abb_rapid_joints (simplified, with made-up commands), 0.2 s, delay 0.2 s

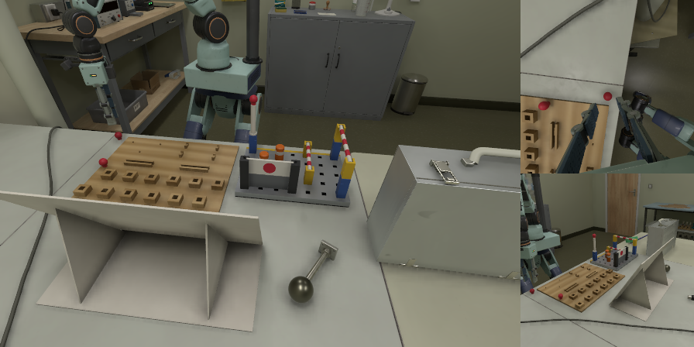R joints 38 28 9 114 -7 39 34, 409 -226 97, 0 0 -100, -85 -52 0, 43. Torso joints 280. Base. Camera 1093 473 533, -76 -18 -63, -26 97 3
MoveAbsJ [38.0,27.6,8.8,114.0,-6.7,38.9,33.6], v10, fine, tool0;
g_MoveTo 42.6;
Set_torso [279.5];
Set_base [0.0,0.0,0.0];

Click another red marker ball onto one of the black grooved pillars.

MoveAbsJ [37.0,29.9,7.8,115.0,-7.2,34.9,35.2], v50, fine, tool0;
Set_base [0.2,-0.1,0.0];
